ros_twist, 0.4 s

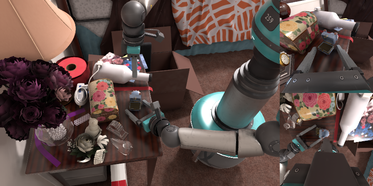R 453 -65 695, 2 9 -100, -18 -98 -9, 0. L 457 -4 563, 40 -82 -41, -90 -44 0, 71. Camera 500 450 1245, -8 -61 -79, -99 14 -1

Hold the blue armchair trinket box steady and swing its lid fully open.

right_twist: {linear: {x: 0.001, y: 0.000, z: 0.002}, angular: {x: 0.00, y: 0.00, z: 0.00}}
right_gripper: {position: 0.040}
left_twist: {linear: {x: -0.005, y: 0.011, z: 0.003}, angular: {x: 0.00, y: 0.00, z: 0.00}}
left_gripper: {position: 0.080}
